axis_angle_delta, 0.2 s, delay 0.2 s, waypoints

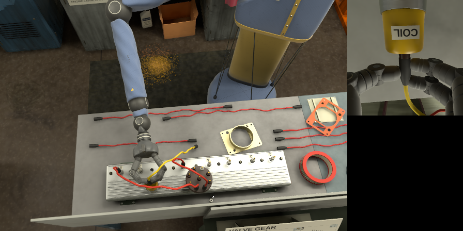R 1037 -287 198, 87 49 -4, -49 87 9, 10, tips 0 -18 157, 15 15 160, -15 15 159. Base. Camera 1197 -87 1350, -38 -17 -91, -35 94 -3

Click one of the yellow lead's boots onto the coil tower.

position: -0.6 -0.4 0.0; rotation: 0.86 -0.50 -0.05 0.2; gripper: 2.9; thumb: 0.0 -0.9 0.2; index: 0.0 0.9 0.0; middle: 0.0 1.0 0.1
base: 0.0 0.0 0.0
